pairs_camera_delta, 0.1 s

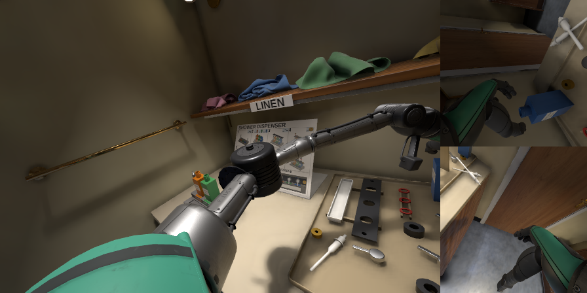R 450 269 -94, 27 92 27, 88 -35 33, 96, tips 15 -12 123, 21 106 124, 4 106 125, -13 107 122, -28 104 102. L 587 11 412, 69 34 65, -69 0 73, 63, tips 15 -8 124, 24 -86 125, 6 -86 125, -10 -40 66, -21 -39 59. Base. Head 67 9. Camera 439, -27 -92 -27

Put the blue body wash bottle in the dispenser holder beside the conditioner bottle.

R: position x=+0 y=+0 z=+0 | L: position x=+2 y=+10 z=+7 thumb thumb_x=+0 thumb_y=+0 thumb_z=+0 index index_x=-1 index_y=+1 index_z=+0 middle middle_x=+0 middle_y=+0 middle_z=+0 ring ring_x=+0 ring_y=+0 ring_z=+0 little little_x=+1 little_y=+0 little_z=+0 | base forward=+0 left=+0 turn_left=+0.0 | head pan=-0.1 tilt=+0.0
